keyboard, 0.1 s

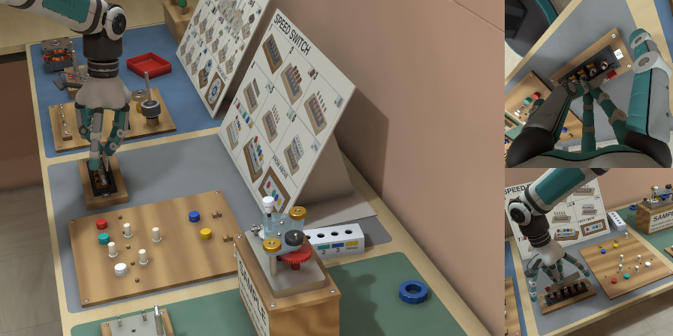R -342 770 1443, -11 98 -16, 95 15 26, 1, tips 0 -7 147, 89 -29 145, 6 7 148, -6 7 147, -89 -29 145. Camera 1642, -3 50 87, 100 6 0

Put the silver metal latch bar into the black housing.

> f2 x1
